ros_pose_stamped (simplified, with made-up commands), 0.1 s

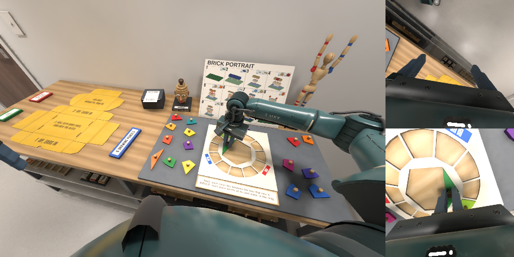R 456 -262 48, -1 -1 -100, 74 67 -1, 11. L 375 383 242, 0 0 -100, 0 100 0, 110. Base. Camera 108 -20 534, 69 -17 -71, -24 -97 0
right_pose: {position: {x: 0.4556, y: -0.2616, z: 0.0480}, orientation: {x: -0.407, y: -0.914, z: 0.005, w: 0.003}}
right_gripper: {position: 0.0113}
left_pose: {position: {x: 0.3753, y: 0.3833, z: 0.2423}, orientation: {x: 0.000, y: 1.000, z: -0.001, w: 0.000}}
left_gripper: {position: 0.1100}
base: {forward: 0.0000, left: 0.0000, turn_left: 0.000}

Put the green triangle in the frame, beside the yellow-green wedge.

right_pose: {position: {x: 0.4566, y: -0.2608, z: 0.0480}, orientation: {x: -0.407, y: -0.914, z: 0.005, w: -0.001}}
right_gripper: {position: 0.0263}
left_pose: {position: {x: 0.3755, y: 0.3834, z: 0.2421}, orientation: {x: 0.000, y: 1.000, z: -0.001, w: 0.000}}
base: {forward: 0.0000, left: 0.0001, turn_left: 0.000}
